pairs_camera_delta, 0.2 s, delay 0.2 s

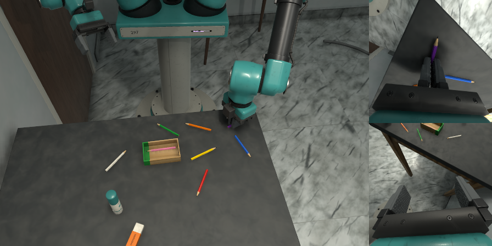R -277 -251 974, 44 90 5, -72 39 -57, 94. L 161 -5 949, 0 61 79, 53 67 -52, 6. Camera 1564, -1 -61 -79

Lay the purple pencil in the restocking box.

R: position x=+0 y=+0 z=+0 | L: position x=-2 y=-13 z=-19 rotation rx=-1.0 ry=+5.2 rz=+6.6 grip=-5
